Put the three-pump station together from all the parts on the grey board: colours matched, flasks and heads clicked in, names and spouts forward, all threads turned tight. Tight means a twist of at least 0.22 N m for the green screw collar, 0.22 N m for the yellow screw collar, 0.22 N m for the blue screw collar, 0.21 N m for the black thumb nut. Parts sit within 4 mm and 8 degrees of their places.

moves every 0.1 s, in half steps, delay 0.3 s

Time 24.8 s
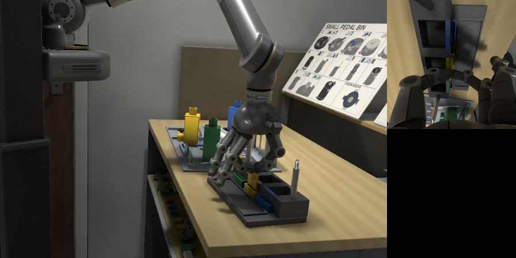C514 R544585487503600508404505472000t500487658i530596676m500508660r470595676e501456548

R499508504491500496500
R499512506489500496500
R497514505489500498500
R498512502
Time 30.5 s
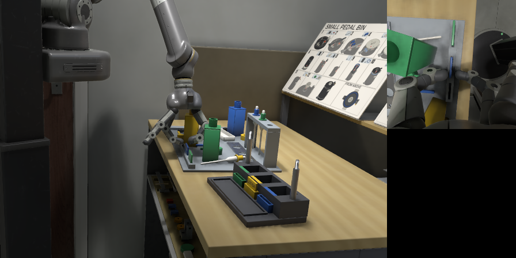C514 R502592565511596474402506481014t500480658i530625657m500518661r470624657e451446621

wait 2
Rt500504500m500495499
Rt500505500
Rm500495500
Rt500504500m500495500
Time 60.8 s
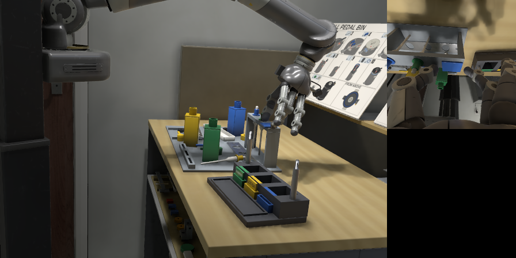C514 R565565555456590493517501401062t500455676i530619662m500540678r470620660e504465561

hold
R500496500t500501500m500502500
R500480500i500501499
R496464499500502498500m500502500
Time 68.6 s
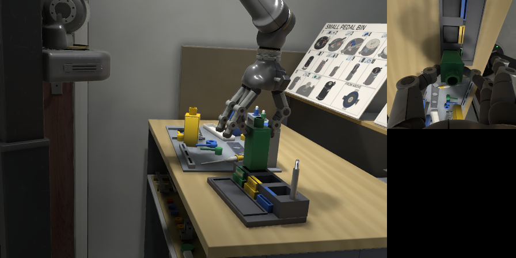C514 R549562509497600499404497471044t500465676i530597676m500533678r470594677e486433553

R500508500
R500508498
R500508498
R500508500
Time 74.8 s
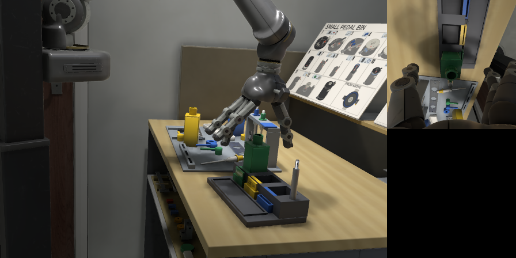C514 R549570509495600499404495471152t500408676i530625657m500590678r470625657e490437552

R503438512501474485500t500510500m500489500
R503432522503450475500t500508499m500489499
R502446528501432465500t500507500m500489500
R505468532496426462500t500506500m500488500
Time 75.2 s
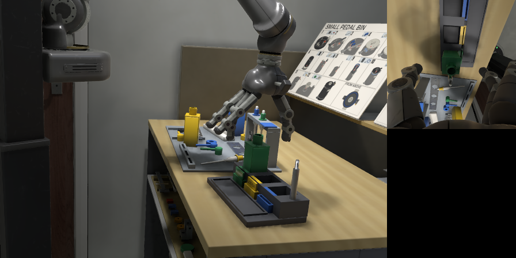C514 R550562510500600499407500463131t500420676i530625657m500575678r470625657e484431552

R504484528493436467500t500507499m500487500
R501494522492450471500t500508499m500488500
R500498520490456474500t500508500m500488500
R500498516491462477500t500509500m500488497
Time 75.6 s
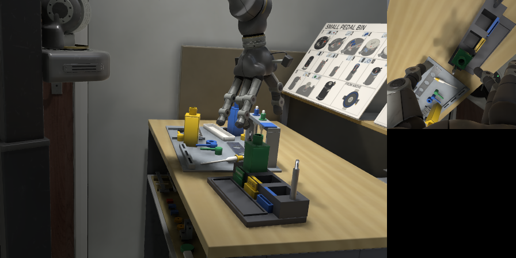C514 R551553516525597503440518422109t500428676i530625657m500561678r470625657e469417544

R499500515492472483500t500509500m500488492
R498502511493478485500t500510500m500487486
R498504511493480487500t500510500m500488486
R498502509493480487500t500510500m500489491
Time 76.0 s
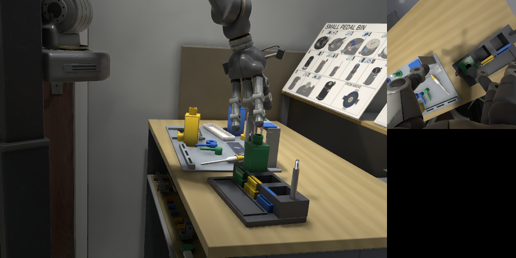C514 R551553520540591505468519407083t500438676i530625657m500544674r470625657e463414534

R498502511493480487500t500510497m500490496
R498502511493480487500t500512490m500491498
R498502511491480486500t500512486m500489499
R498502511488478484500t500512485m500495500
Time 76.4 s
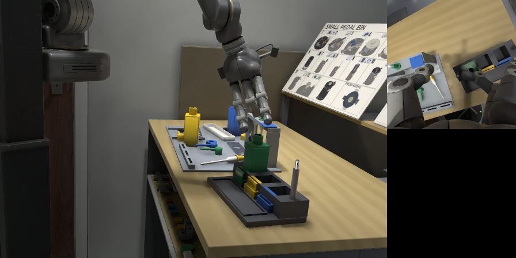C514 R551553522548587506485516402057t500449675i530625657m500529661r470625657e459414522

R499502513488476482500t500510490m500495500e477526421
R499502515487476480500t500508495m500497500e480528429
R498502517486476481500t500506499e483532432
R498504517484474481500t500505501e486534436
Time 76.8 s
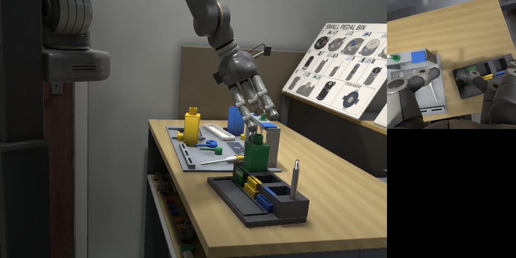C514 R551554524556582507503507400032t500466659i530625657m500521660r470625657e454418507

R495510522473464471500t500508501e492548428
R490512531460452458500t500506500e503564420
R488512537450450451500t500505500e525560447
R489512541449452452500t500505500e545558470
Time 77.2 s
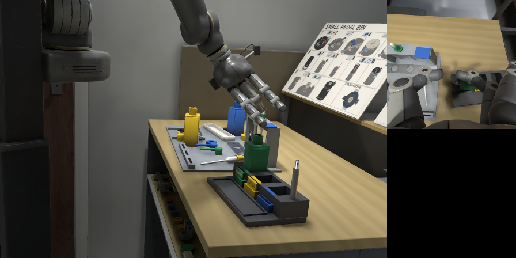C514 R550555528568573509525489404022t500473658i530625657m500518660r470625657e451425493

R489516543447458454500t500501499i500499500m500496499r500499501e558568475
R488518537445466455500t500504497i500496503m500490495r500494505e567582477
R487522534445472455500t500501500i500501499m500501500r500499500e571594480
R487526536443476455500t500501501r500501499e575608486
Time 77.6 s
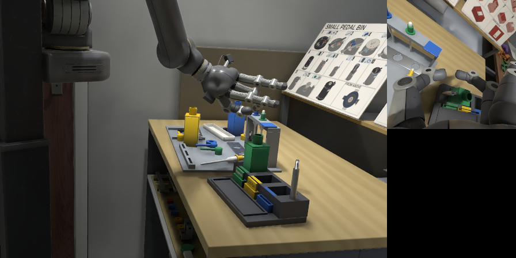C514 R548556537586549513544443430016t500478658i530624658m500517660r470625657e459438484

R488528537441480456500e574618492
R494536536442486458500e572626501
R498544535444490461500e563632509
R501544531459494472500e540612504
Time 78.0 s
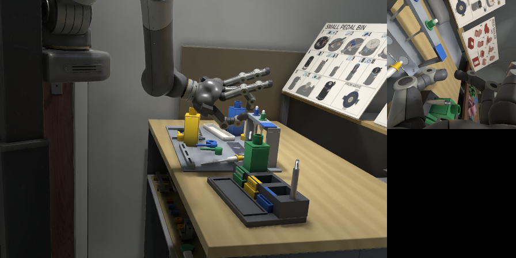C514 R546560545596524515527408471015t500479658i530625657m500517659r470624657e475460481

R504538520478498484500e520580500
R506524509492500493500
R505510505
hold
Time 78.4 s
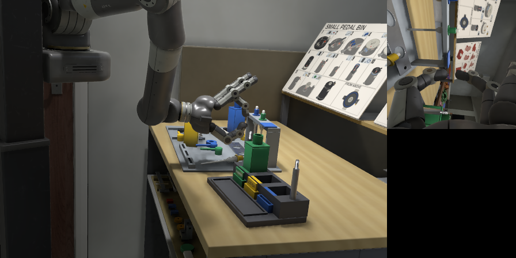C514 R547568551599507515507400502015t500479658i530625657m500518660r470624657e484484482

R502500500
hold
hold
R513500501
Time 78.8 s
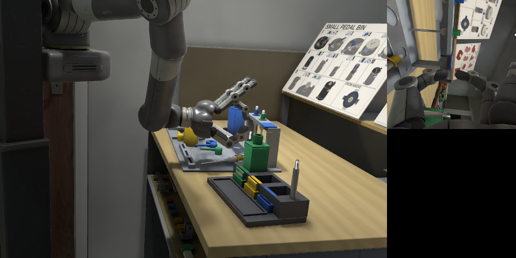C514 R547569552599506515506400502015t500479658i530625657m500518660r470624657e485485483

R528502504498498500500
R538502506
R541502507
R532502505
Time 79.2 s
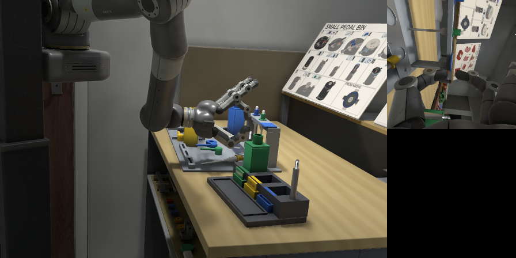C514 R550569552599506516506400503015t500479658i530625657m500518660r470624657e486484484

R522500505
R513500501
R506500501
hold
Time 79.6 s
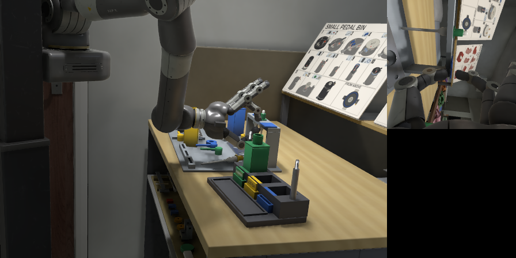C514 R558570553598507516506400503015t500479658i530625657m500518660r470624657e488483487

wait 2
Rt500506500m500496500
hold
Rm500495500
Rt500504500m500495500
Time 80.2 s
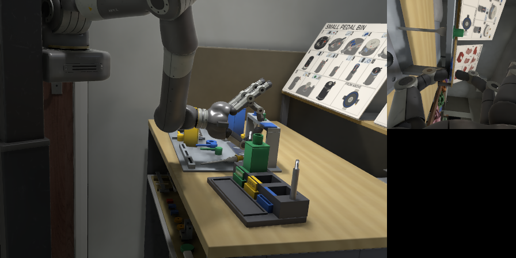C514 R558570554598507516506400503015t500480658i530625657m500518660r470624657e489483488

Rt500503500m500495500
Rt500504500m500495500
Rt500504500m500495501
Rt500504499m500497500
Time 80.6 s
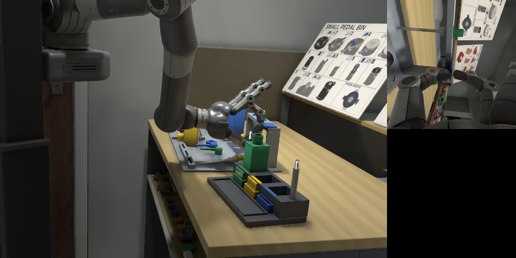C514 R558570554598507516506400503003t500486658i530625657m500512660r470624657e489483488

Rt500501498i500498501m500497498r500499501
Rt500503497i500494505m500494496r500494505
Rt500505496i500493506m500492494r500493506
Ri500492506m500492495r500492506
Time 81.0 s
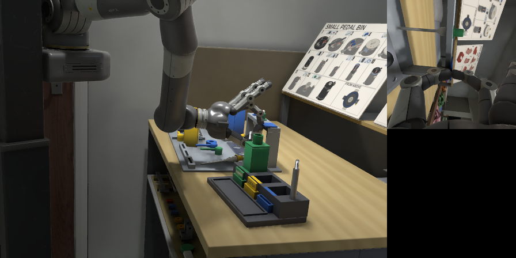C514 R558570554598507516506400503000t500488659i530624657m500509661r470624657e489483488

Ri500492506m500491495r500492506
R500490500i500492506r500492506
R500470500i500492505r500492505
R499448488499500506500i500492505r500492505e476436491
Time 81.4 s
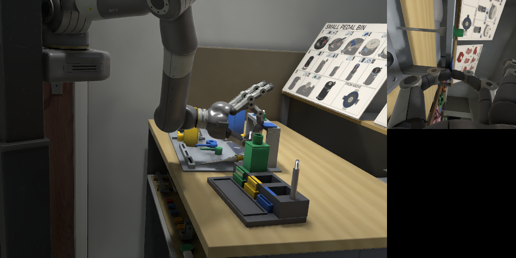C514 R558570554598507516506400503000t500488658i530615664m500509660r470615664e489483488

R497434466496500517500i500492505r500492505e443394474
R495434448493500526500i500492505r500492505e421368474
R493452438493500532500i500492504r500492504e413366486
R492472434491498535500e412378499
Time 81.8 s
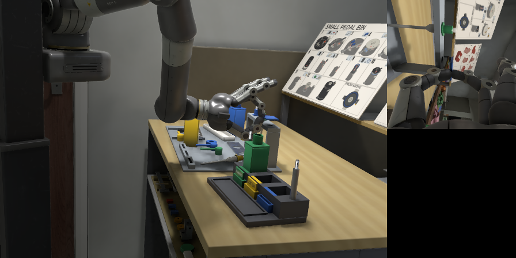C514 R558560550598513515512401504000t500488658i530605671m500509660r470605671e482469485

R494482434492498537500i500495502r500496502e418388516
R493488430492498539500i500497502r500497501e429390538
R494492428491498541500e440400554
R493496424491498541500
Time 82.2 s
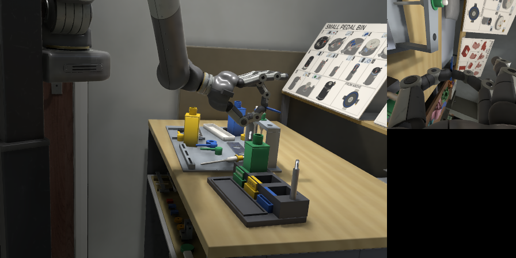C514 R557553536591538514537408510000t500488658i530597675m500509660r470597675e464442484

R493496422491498543500
R493498422491498543500
R496498425491498543500
R495500423491500543500
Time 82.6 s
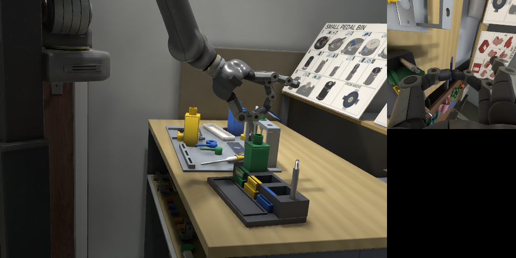C514 R555552519576564512562424518000t500488658i530595677m500509660r470595676e452425494

R495500419491500545500
R495502419491498545500e529502518
R495506419492496547500e551510528
R496516417491496551500e569530518
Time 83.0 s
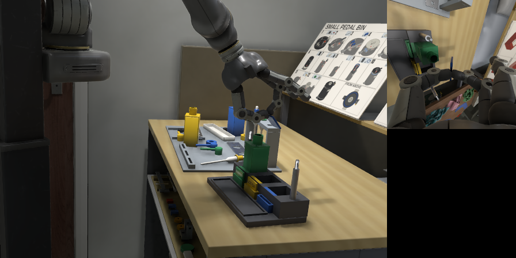C514 R553552502551585508582448523000t500488658i530595677m500509660r470595676e450422497

R496534409489498554500
R497562413490498549500
R498588427493498541500
R498600451494498528500
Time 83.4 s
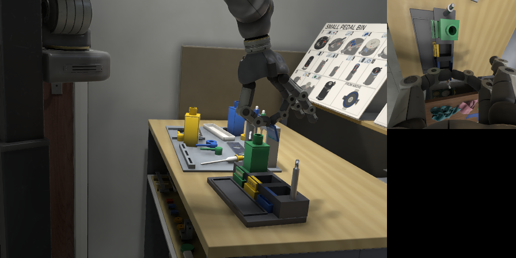C514 R551556482517598502595483528000t500488658i530595677m500509660r470595676e463428499

R497598476495498515500
R498576492497500507500
R498552500498500502500
R498528500
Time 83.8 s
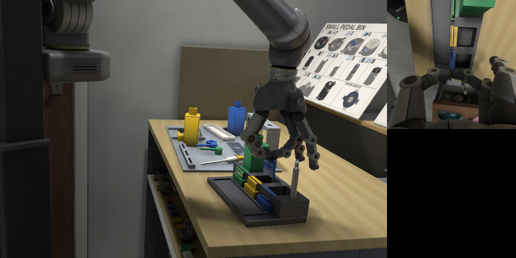C514 R551575470495600499595505530000t500488658i530595677m500509660r470595676e479447496

R498514502
R500506502
hold
hold
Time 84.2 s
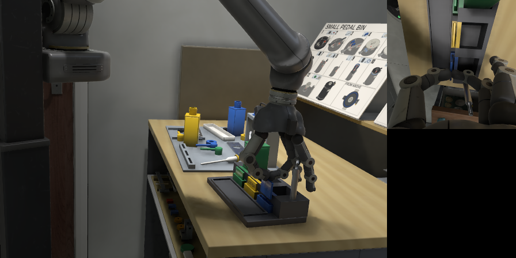C514 R550583470494600498595507529000t500488658i530595677m500509660r470595676e482452495

hold
R500504500506500501500
R502508498513500501500
R501508496509500502500
hold
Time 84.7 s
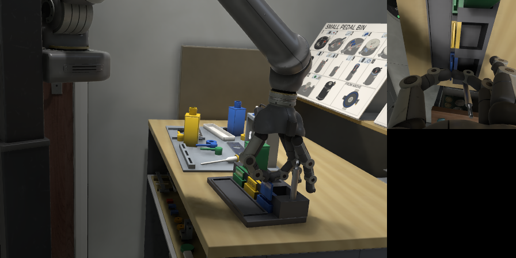C514 R551583470494600499595506530000t500488658i530595677m500509660r470595676e482453494

hold
hold
hold
R498502500
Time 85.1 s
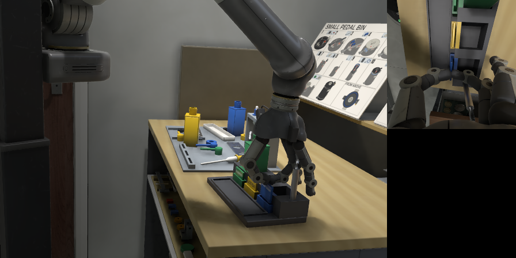C514 R551584470492600504595506530000t500488658i530595677m500509660r470595676e482455492

R498504502
R500504500
R502504498
R500504500498500498500
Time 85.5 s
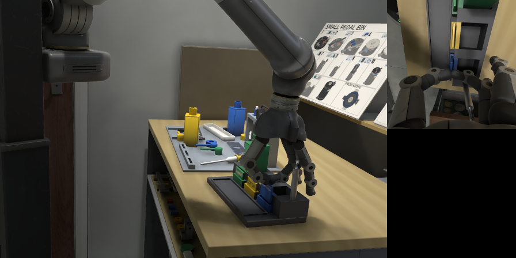C514 R551585470492600504595506530000t500488658i530595677m500509660r470595676e482455492

R499506504493500497500
R497510507491500498500
R497514505491500498500
R498514502
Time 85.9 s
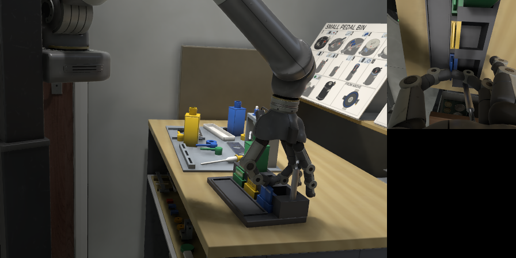C514 R551586470493600503595506530000t500488658i530595677m500509660r470595676e482455493

R500512502
hold
R500502500
hold
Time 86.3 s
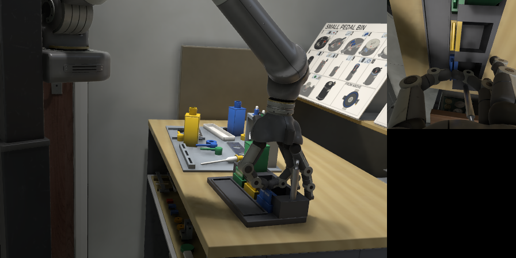C514 R550588470494600498595506529000t500488658i530595677m500509660r470595676e483455495

hold
Rt500503498m500495497
Rt500500499m500499500
Rt500498500m500502500
